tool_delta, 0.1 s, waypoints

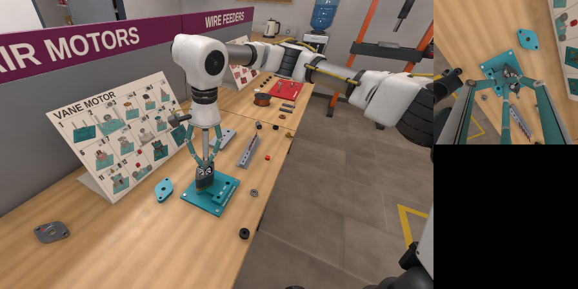R -21 402 430, 0 100 0, -10 0 99, 0, tips 0 -5 199, 7 3 199, -5 3 199. Base. Camera 1377, 2 61 79, 100 -4 0

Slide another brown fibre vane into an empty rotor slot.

R500500500t500503499i491498497m507496497 B500500500
